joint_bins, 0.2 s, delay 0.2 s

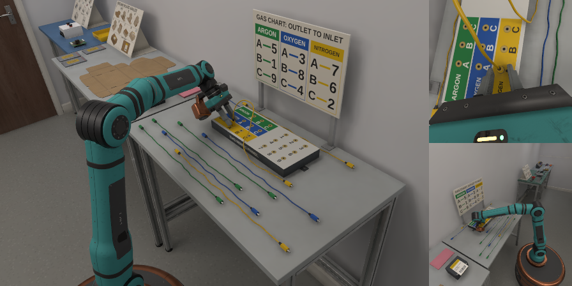R joints -30 10 94 -36 83 -75, 713 221 944, 22 -54 -81, -93 -37 0, 29. Base. Camera 20 -823 1717, 41 71 -57, 83 -55 -8

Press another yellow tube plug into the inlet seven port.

132 131 109 139 149 135 68 128 128 128
